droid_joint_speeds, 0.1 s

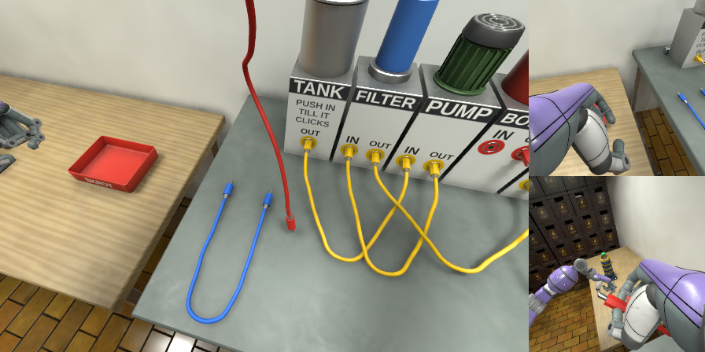R joints 130 36 -68 107 121 -61 56, 350 70 499, -46 54 -70, 76 65 0, 2, tips 18 35 105, 19 60 107, 7 44 63, -10 43 56. L joints 32 72 4 93 98 -82 5, 425 397 192, -26 -41 -87, -96 18 21, 16, tips 17 -25 106, 17 -69 108, 6 -43 74, -10 -40 66. Torso joints 471. Base. Head 0 52. Camera 142 0 502, 62 0 -79, 0 -100 0

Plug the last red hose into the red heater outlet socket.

[0.00, 0.01, 0.00, 0.01, -0.02, 0.01, 0.00, 1.00, 0.000, 0.000, 0.000, 0.000, 0.000, 0.000, 0.000, 0.000, 0.000, 0.000, 0.000, 0.000, 0.00, 0.00, 0.00, 0.00, 0.00, 0.00, 0.00, 0.83, 0.000, 0.000, 0.000, 0.000, 0.000, 0.000, 0.000, 0.000, 0.000, 0.000, 0.000, 0.000, 0.000, 0.000, 0.000, 0.00, 0.00, 0.00]
